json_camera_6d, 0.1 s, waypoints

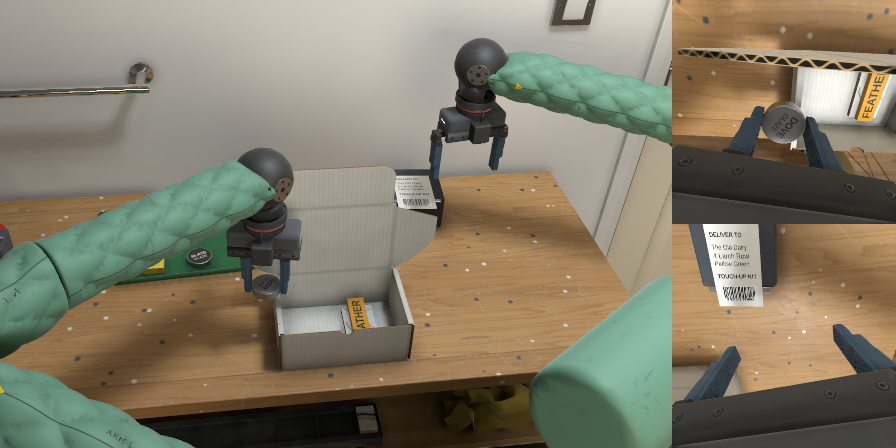R 240 -107 1390, -3 79 62, 96 -16 24, 110. L -113 97 1203, -4 79 62, 100 6 -1, 47. Base. Camera 952, 3 -79 -62
{"right": {"position": [0.240, -0.107, 1.390], "rotation": [-0.288, -0.595, 0.750, 0.957, -0.158, 0.243], "gripper": 0.110}, "left": {"position": [-0.113, 0.097, 1.203], "rotation": [0.045, -0.616, 0.787, 0.998, 0.056, -0.013], "gripper": 0.047}, "base": [0.000, 0.000, 0.000]}

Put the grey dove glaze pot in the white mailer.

{"right": {"position": [0.241, -0.107, 1.391], "rotation": [-0.288, -0.596, 0.749, 0.957, -0.157, 0.243], "gripper": 0.110}, "left": {"position": [-0.034, 0.102, 1.223], "rotation": [-0.134, -0.619, 0.774, 0.990, -0.060, 0.124], "gripper": 0.043}, "base": [0.000, 0.000, 0.000]}
